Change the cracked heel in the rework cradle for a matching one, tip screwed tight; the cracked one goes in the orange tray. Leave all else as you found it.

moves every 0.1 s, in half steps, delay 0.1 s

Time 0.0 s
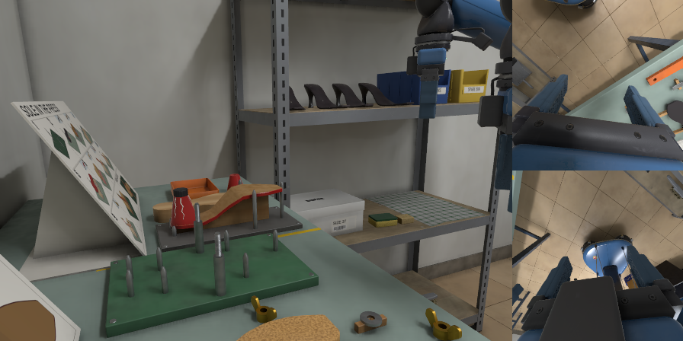C513 R592516435500600500547500589094e669481435 L579536350500600500454500411094e655499342

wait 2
B502499502
B505499504
B508498507
B511497508
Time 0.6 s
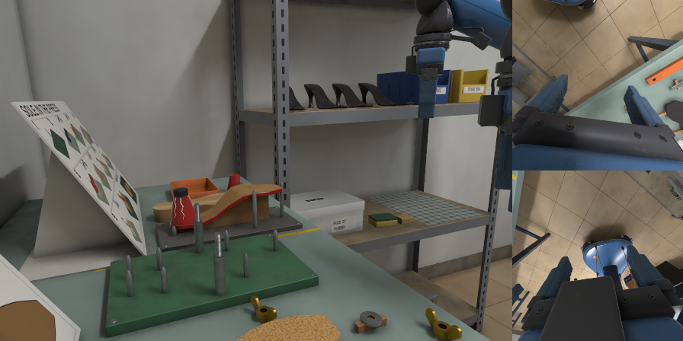C513 R591516435500600500546500589094e668481436 L578536350500600500454500411094e655499343

B513496510
B515496512
B517496514
B519496516
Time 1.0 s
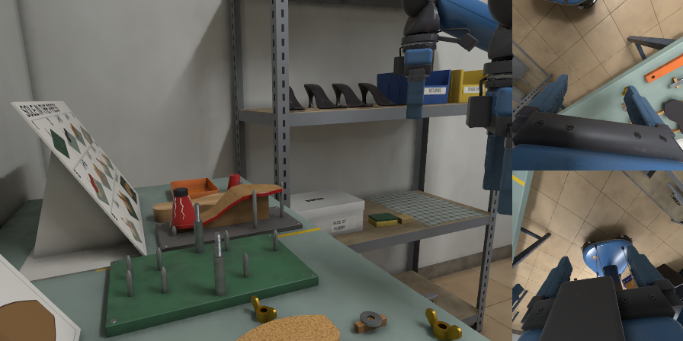C513 R585516435500600500543500590094e662481438 L575536350500600500457500410094e652499344

B521495518
B523494519
B525493520
B527493522
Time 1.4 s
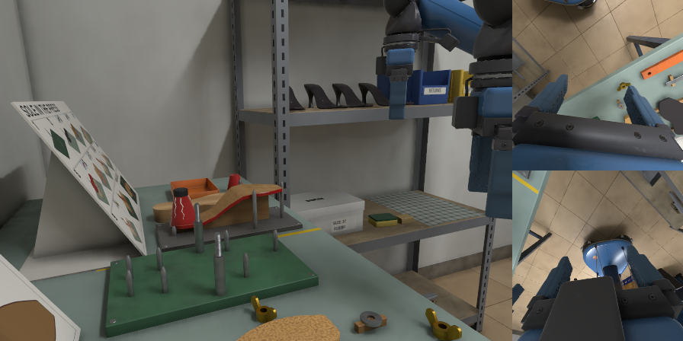C513 R575516434500600500538500592094e651481441 L569536348500600500462500408094e646499347

B528493524
L500500500 B530493525
B531493525
B533492526
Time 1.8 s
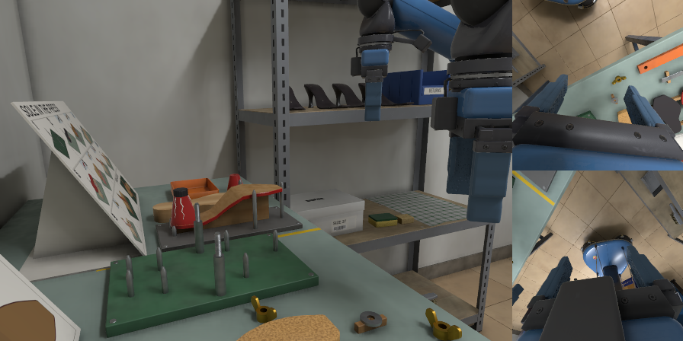C513 R559516432500600500530500595094e637481445 L561536346500600500470500405094e639499350

B534492528
B535491529
B535491529
B536491530
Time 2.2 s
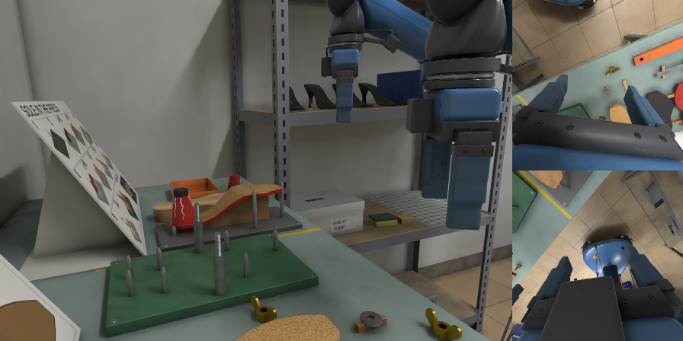C513 R545516428500600500523500597094e620481447 L554536342500600500477500403094e630499354

B537492530
B537491530
B537491531
B537491531
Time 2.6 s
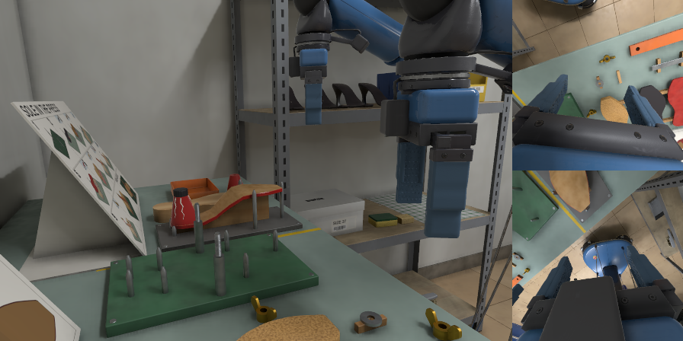C513 R526516422500600500513500599094e601481448 L544536337500600500488500401094e619499356

B537491530
B537491530
B536491530
B535492529
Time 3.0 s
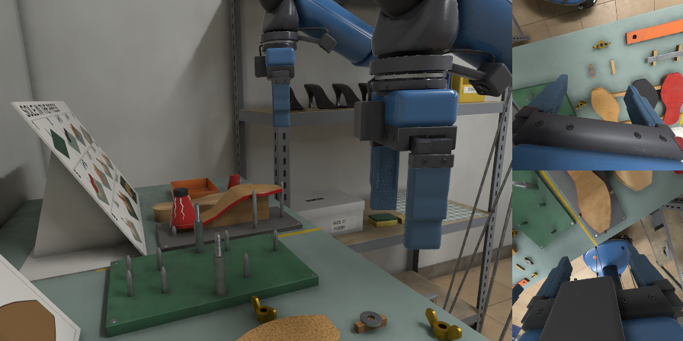C513 R510516414500600500503500600094e581481448 L535536332500600500497500400094e609499358

B535492528
R502498499 B534492528
B532492527
B531492526
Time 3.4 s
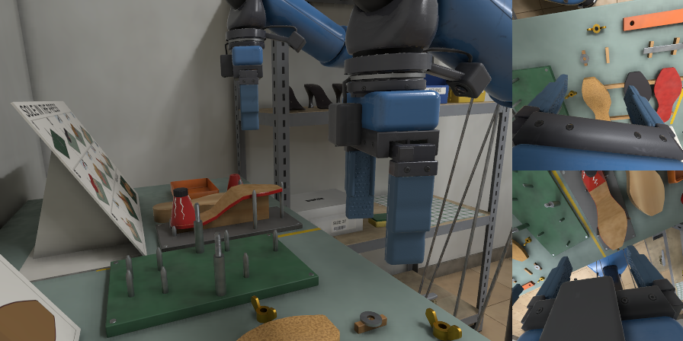C513 R495516405500600500494500600094e563481445 L528536326500600500506500400094e599499358

B530492524
B528493523
B526494522
B525494521
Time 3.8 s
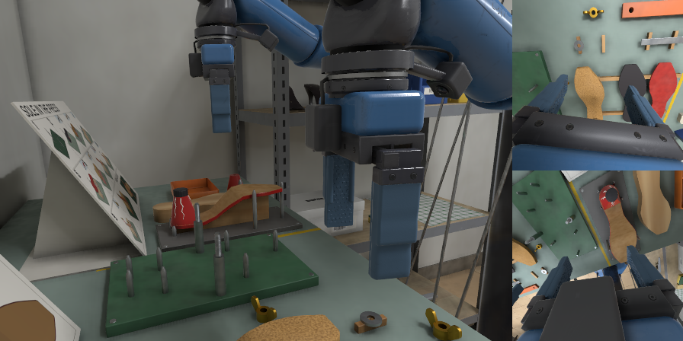C513 R484516398500600500487500599094e548481442 L522536320500600500513500401094e590499358

B523494519
B521495517
B518495515
B516496513
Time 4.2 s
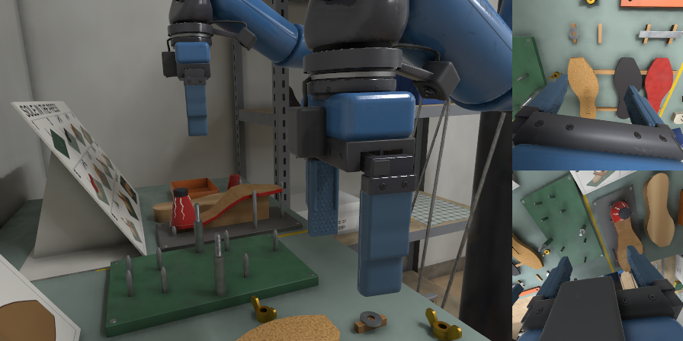C513 R475516390500600500481500598094e536481439 L518536316500600500519500402094e584499357

B514496512
B512497510
B510497508
B507498506
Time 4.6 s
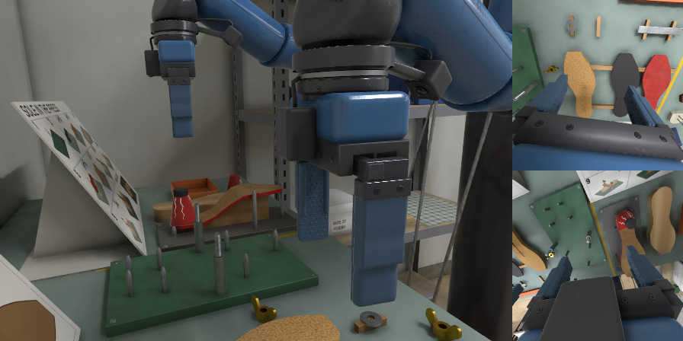C513 R470516386500600500478500597094e529481436 L516536313500600500523500403094e580499357

B505499504
hold
hold
hold
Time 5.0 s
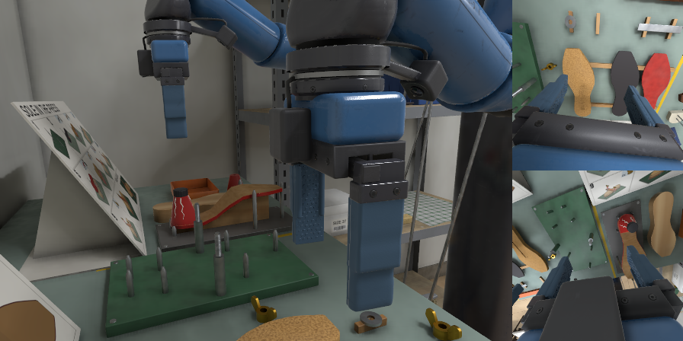C513 R469516385500600500477500597094e527481435 L515536312500600500524500403094e578499357

R506504506 L498498508500506500500
R512514514 L491500517500516500497
R521526525 L484502529500530500500
R531538535 L476502543500544500492
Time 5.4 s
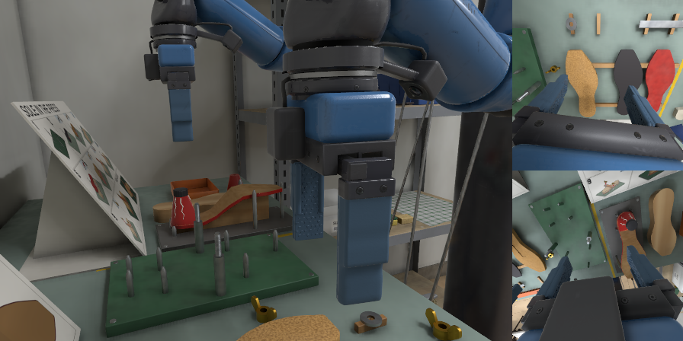C513 R471518386500600500477500597094e528482437 L514536314500600500518500402094e578499357

R543550547 L469500559500560500500
R552556556 L463502573500574500492
R557554560 L457502586500586500500
R560550562500500500493 L450502595500596500495
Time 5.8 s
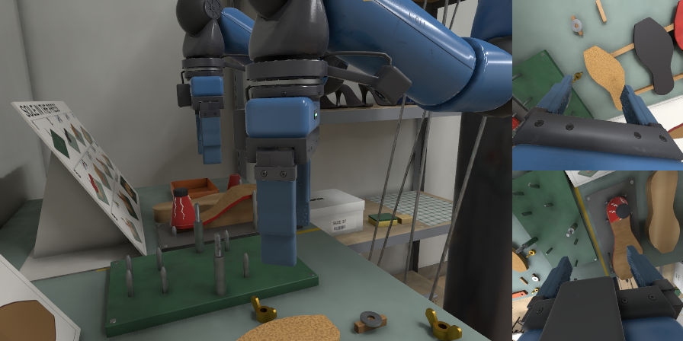C513 R481530398500600500477500597094e538491446 L506537329500600500465500406080e577499360

R562542566 L445504598501600502500
R564532569500500500483 L446504599503600501494
R566520573 L446504599502600499500
R569512574502500499491 L447504598500600500495
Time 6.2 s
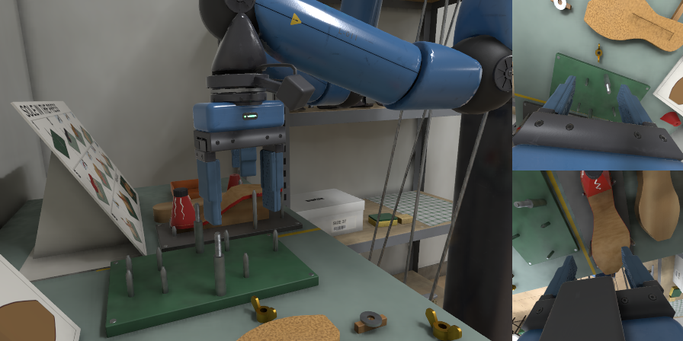C513 R495538413499600499477500597077e554499460 L494538351501600500409500458069e572498364

R569506574 L447502598501602502500
R567502570502500499494 L447502598503602501494
R558502562 L447502598503600501500
R546502550 L445504598501600502495
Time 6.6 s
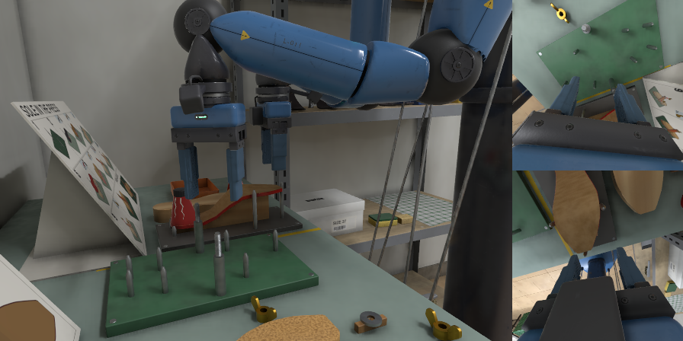C513 R510539429500600500477500597062e570502474 L483539373501600500406501535058e562495370

R530502533 L445504598501602502500
R518502520 L448502596501600502496
R509500509 L452502586500590500500
R504500503500500500497 L456502577502580499497
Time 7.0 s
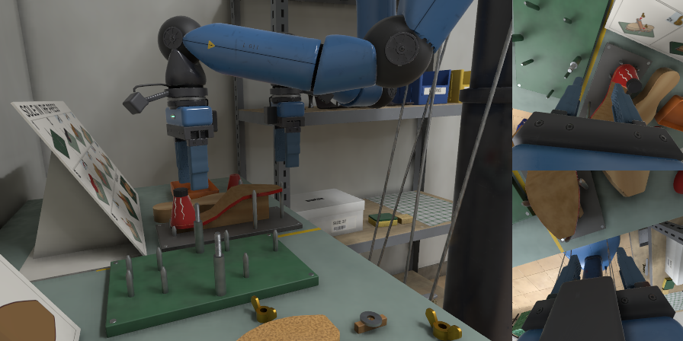C513 R517540436500600500477500597062e579501480 L471540395500600499457501590049e550489378

R500500500 L464502562503564501500
L474500547501550502500
L484500532501534502500
R500500500500500500497 L490500519501520502500
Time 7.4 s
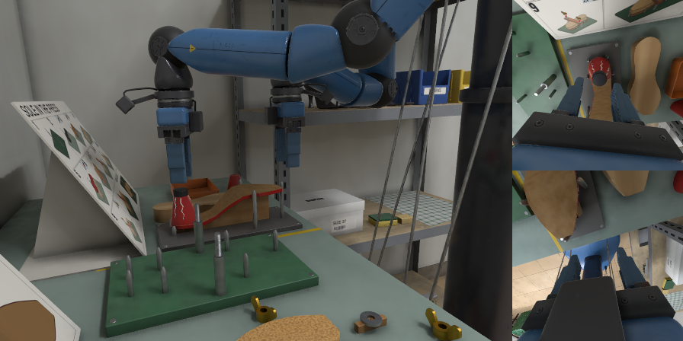C513 R517540436500600500477500597059e580501481 L464540408500600500502500600046e541481385

hold
hold
hold
hold
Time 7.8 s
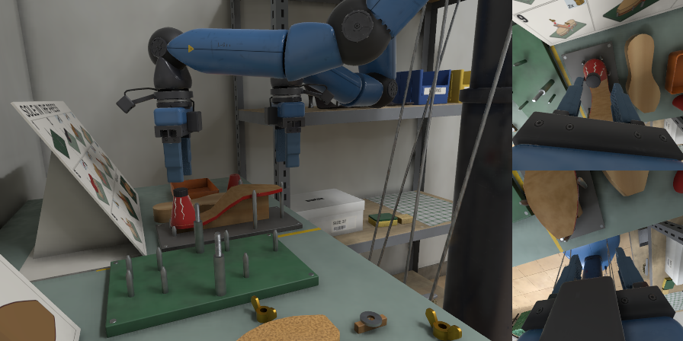C513 R517540436500600500477500597059e580501481 L463540410500600500508500600046e540480386

hold
L500504496
L501512493500498500495
L501522490
L501530490500498500492
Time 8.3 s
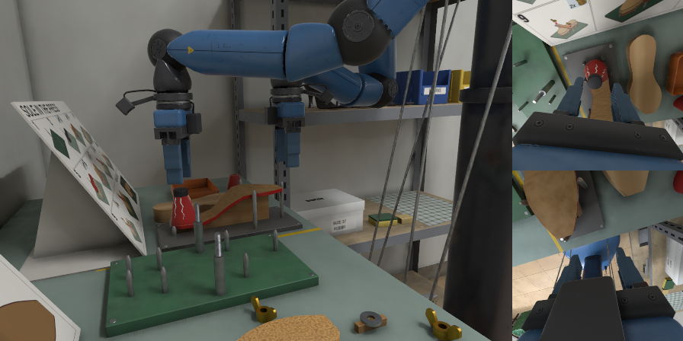C513 R516540436500600500477500597059e580501481 L463541409500600500507500600046e540480386

L500526496
L500516500
L500506500
hold
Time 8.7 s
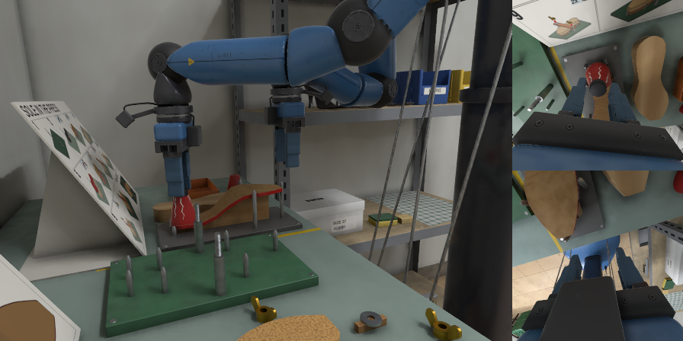C513 R516540436500600500477500597059e580501481 L463547408500600500506500600038e539480386

L500500500500500500461
hold
hold
hold
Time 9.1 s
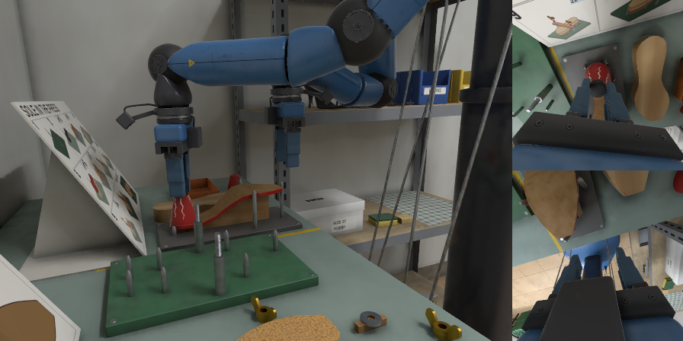C513 R517540436500600500477500597059e580501481 L463547408500600500506500600026e539480386

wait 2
L500500500500450500500
L500500500500400500500
L500500500500386500500
L500500500500384500500
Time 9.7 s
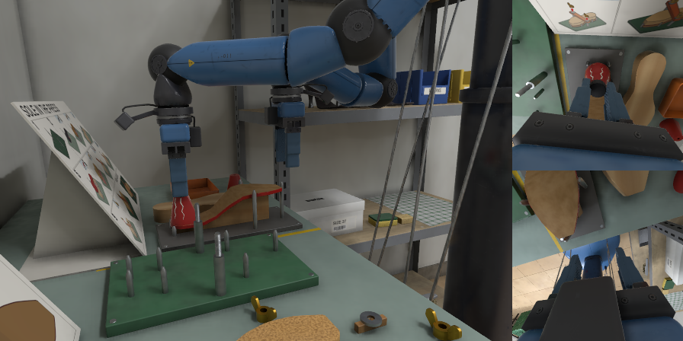C513 R517540436500600500477500597059e580501481 L463547408500600500469500595026e539480386

L500500500500384500500
L500500500500384500500
L500500500500384500500
L500500500500382500500
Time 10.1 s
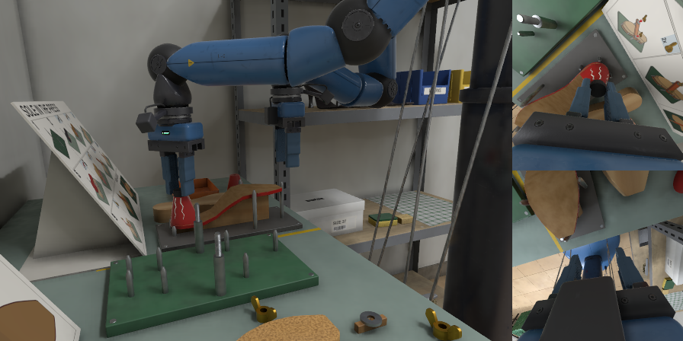C513 R517540436500600500477500597059e580501481 L463547408500600500411500545026e539480385

L500500500500384500500
L500500500500384500500
L500498500498384501500
L498498501498384501500
